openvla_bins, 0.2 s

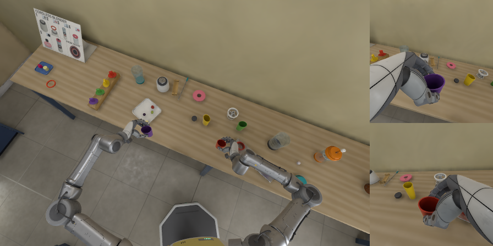R 236 135 1253, -56 -4 83, 52 -79 32, 41, tips 14 22 134, 25 79 136, 6 79 135, -11 74 131. L -219 41 1101, 64 22 74, 9 93 -35, 41, tips 14 -21 134, 25 -78 135, 6 -79 135, -11 -74 131. Base. Camera 1365, 2 -36 -93

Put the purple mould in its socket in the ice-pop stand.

164 125 130 128 132 140 63 128 128 128 128 128 128 128 128 128 128 128 128 128 128 128 128 128 128 65 128 128 128 128 128 128 128 128 128 128 128 128 128 128 128
